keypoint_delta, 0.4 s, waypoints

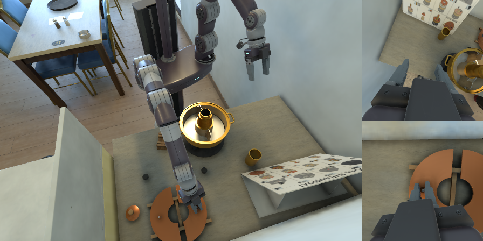R 25 843 118, 22 88 -42, -88 0 -47, 15. L 317 562 614, 22 87 -45, -90 0 -44, 70. Base. Camera 877, -4 83 56, 100 5 0

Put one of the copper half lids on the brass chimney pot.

R500460499487500495513500509 L499500500 B501501500
